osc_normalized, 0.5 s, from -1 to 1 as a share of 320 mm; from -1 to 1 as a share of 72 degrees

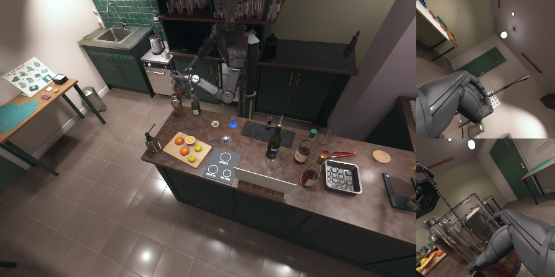R 522 -16 109, 10 98 -18, 100 -9 3, 81, tips 12 -9 103, 17 91 103, 2 90 106, -12 89 103, -23 88 85. L 542 -7 280, 43 -87 23, -90 -44 4, 0, tips 15 -33 90, 16 -46 91, 5 -38 54, -9 -36 47, -18 -35 43. Base. Camera 537 1416 1141, -8 -61 -79, -96 26 -10

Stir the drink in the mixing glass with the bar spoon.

[0.000, -0.001, 0.000, 0.000, 0.000, 0.000, -0.78, 0.000, 0.000, 0.000, 0.000, 0.000, 0.000, 0.000, 0.000, 0.000, 0.000, 0.000, 0.000, 0.000, 0.000, 0.000, -0.079, -0.104, 0.002, 0.000, 0.000, 0.000, 0.99, -0.001, 0.000, 0.000, -0.001, -0.002, 0.004, 0.000, 0.000, 0.000, 0.000, 0.000, 0.000, 0.000, 0.000, 0.000, 0.000, 0.000, 0.000]
